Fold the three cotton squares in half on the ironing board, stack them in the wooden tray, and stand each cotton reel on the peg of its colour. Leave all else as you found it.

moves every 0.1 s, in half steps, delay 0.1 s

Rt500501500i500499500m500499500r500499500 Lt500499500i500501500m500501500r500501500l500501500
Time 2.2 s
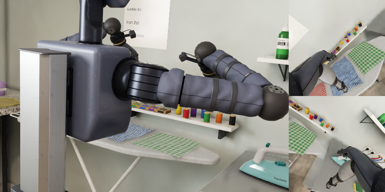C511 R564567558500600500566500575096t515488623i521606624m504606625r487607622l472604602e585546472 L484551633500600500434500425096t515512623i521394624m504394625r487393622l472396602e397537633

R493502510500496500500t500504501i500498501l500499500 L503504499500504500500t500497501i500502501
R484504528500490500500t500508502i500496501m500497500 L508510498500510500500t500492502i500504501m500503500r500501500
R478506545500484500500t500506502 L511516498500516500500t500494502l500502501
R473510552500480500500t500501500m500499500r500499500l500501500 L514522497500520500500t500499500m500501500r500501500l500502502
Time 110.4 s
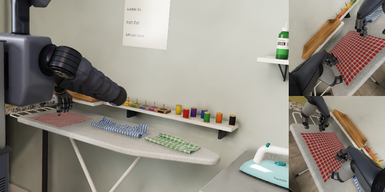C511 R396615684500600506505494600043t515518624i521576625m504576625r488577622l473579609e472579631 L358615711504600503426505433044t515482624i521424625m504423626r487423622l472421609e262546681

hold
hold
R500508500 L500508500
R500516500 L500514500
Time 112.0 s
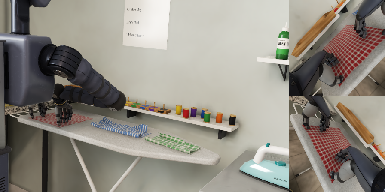C511 R396630685500600506504494600043t515518624i521576625m504576625r488577622l473579609e471584628 L359630710504600504426505433044t515482624i521424625m504423626r487423622l472421609e265553683

hold
Rt500498501
Rt500499501r500496500l500497500 Lm500501499r500504500l500503500
Rt501504500i500497500m500498500r500494500l500494500 Lt501495500i500503500m500502500r500506500l500507500
R502510501t501510498i500494499m500497499r500494500 L499506502501502498500t501489498i500506499m500503499l500506500
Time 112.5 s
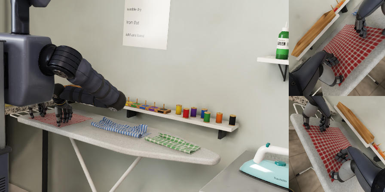C511 R396630684500600505504495600042t515519624i521576625m504576625r488576622l473578609e471584628 L359630710503600503426505433044t514482624i521424625m504423625r487424622l472422609e265553683

R501510503t502519496i500490499m500494499l500496500e501496503 Lt502479496i500511498m500506499r500503500
R499508504503502499500t502521496i500491499m500494499r500498500e501492506 L501506503501500498500t502477495i500511498m500507499r500502500l500502500
Rt502522494i500490498m500493499r500497500l500497500e499494504 L503504502t502480495i500511498m500508499r500504500l500503500
Rt501510498m500495499r500495500l500495500 L502500501501500498500t499512504i500495502m500500501r500500499l501500500
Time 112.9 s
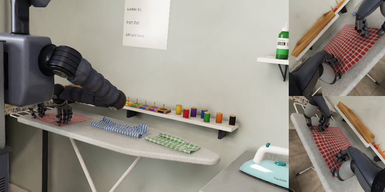C511 R396630684500600506505494600020t516533622i521566624m504570624r488570622l472572609e471583628 L359631710504600504426506433017t516464621i521435624m504430624r487429622l472428609e264553683

Rt499483505i500507502m500502502r500501500l500501500e501494506 Li500492502r500499500l500499500
R498502499t498481506i500508503m500502502r500501500l500501500 L499500497t499516504i500494502m500499502r500499500l500500499
R498502499503500499500i500506502m499502502e501492506 L499504497501500498500t499512502m500501500r500501500l500501500
Rt499489502i500499500m500499500r500499500l500499500e499492504 Lt500507502i500502500m500503500r500503500l500502500
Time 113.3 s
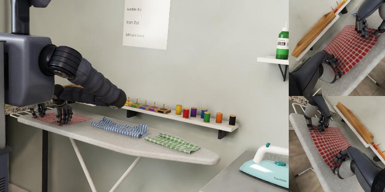C511 R396630685500600507505493600018t516535622i521568625m504569625r488569622l472571609e472582630 L359630710505600504426507433023t515468623i521431625m504430625r487430622l472428609e264553683

R498506499t499488503 L498506499t500507502i500502500
Rt499492502r500497500l500496500e499494504 Lt500504502i500503500m500503500r500503500l500503500
Rt500499501i500497500m500498500r500494500l500494500 Lt500498500i500503499m500501499r500506500l500506500
R497508498500500500500t501507499i500494499m500497499e499496504 Lt501491498i500507499m500503499r500506500l500506500
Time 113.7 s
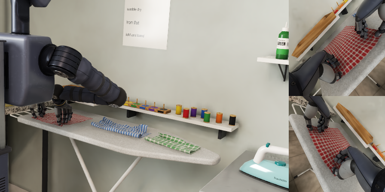C511 R396630685500600508505492600020t515532623i521567625m504568625r488567622l472569609e472580631 L359630710506600505426508433021t515469624i521433626m504433625r487433621l472431609e264553683

Rt502516495i499489497m500494498e499496504 L500508500501500498500t502484495i500510498m500505499r500505500l500505500
Rt503518494i499489497m500494498r500498500l500498500 L502506501t502482494i500509498m500505499
R499504504503500499500t503518493i500490497m500494498r500497500l500497500e501492506 Lt502482492i499510496m500507498r500502500l500503500
R499502502i500492497m500495499r500497500l500497500e500488507 Lt501492497i499506498m500504499r500503500l500503500
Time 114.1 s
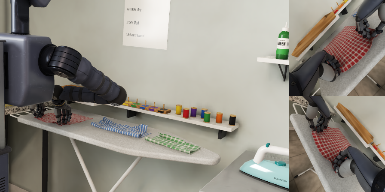C511 R396631685500600508505492600000t516545620i520558623m504562624r488562622l472564609e472579632 L359631710507600505426509433001t516456620i521442624m504438624r487439621l472437609e264553682

Rt502513494i500491497m500496499r500497500l500497500e501490506 L499502497503500499500t501492497i500507498m500503499
R499502502t502514493i499489496m500496499r500497500l500497500 L501502498t502488495i500510497m500503500r500502500l500502500
Rt502513494m500496499e499494504 Lt502486494i500512496m500504499r500502500l500502500
R499502502502500501500t503516492i499487495m500495499r500498500 Lt502482491i499514495m500504499r500502500
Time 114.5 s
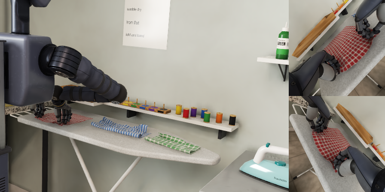C511 R395631685501600510505490599000t516548619i521558624m504558623r488558622l472560609e472577633 L360631710507600507426510433000t516454620i521442624m504443623r487442621l472440609e264553682

R499502502t503518491i500486495m500494498l501498500e500490507 Lt502481491i499515495m500504499r500502500l500502500
R497502501t504521488i500483494m501493498r500498500e499488509 L501502498501500498500t503479489i499517494m500505499r500502500
Rt504522487i500483493m501492497l500498500e497492508 Lt503477488i499518493m500505498r500502500l500502500
R497504501500500500500t504525485i499481492m501492497r500498500l500498500 Lt504474485i498520491m501507497r500503500l500502500
